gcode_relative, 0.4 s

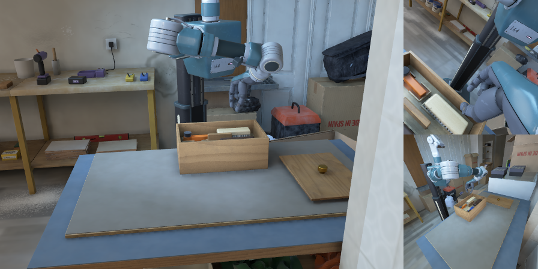R 373 -169 179, -15 -16 -97, -96 26 11, 13, tips 15 27 124, 16 66 126, 6 44 74, -10 41 66, -21 39 59. Base. Camera 1262 -1029 557, -73 58 -36, 63 78 -2

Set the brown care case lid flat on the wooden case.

G91 G1 X-0.2 Y-0.4 Z0.0
M100 (base) -6.3 2.8 4.7
